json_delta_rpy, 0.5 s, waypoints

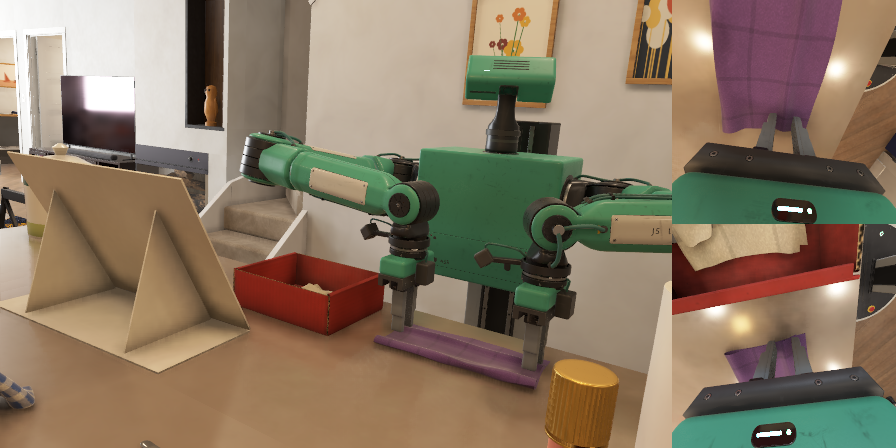R 503 13 934, 0 0 -100, -100 1 0, 23. L 499 235 934, 0 0 -100, -100 2 0, 23. Base. Camera 1329 427 1286, -81 -55 -20, -57 82 6

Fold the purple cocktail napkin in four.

{"right": {"position": {"x": -6.7, "y": 0.3, "z": -2.0}, "rotation": {"roll": -0.1, "pitch": 0.0, "yaw": -0.2}, "grip": 0.28}, "left": {"position": {"x": -7.0, "y": 0.4, "z": -2.0}, "rotation": {"roll": 0.3, "pitch": 0.1, "yaw": 0.5}, "grip": 0.29}, "base": {"forward": 0.0, "left": 0.2, "turn_left": 0.0}}
